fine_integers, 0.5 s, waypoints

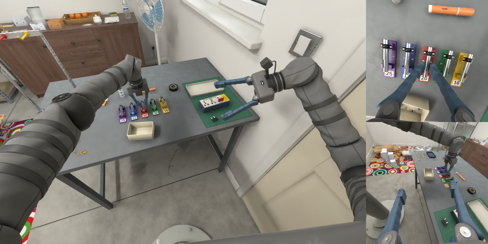R 507 -188 257, 14 88 -46, 96 -1 28, 124. L 752 156 46, 15 3 -99, 22 -98 1, 14. Camera 98 -8 624, 65 -7 -75, -10 -100 0
50682,-18815,25743,-14878,-17477,-11967,12400,75211,15567,4591,-31030,-3431,-2326,1400

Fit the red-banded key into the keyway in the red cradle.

50675,-18809,25749,-14877,-17478,-11967,12400,72015,14955,11798,-31422,-3378,-4214,1400
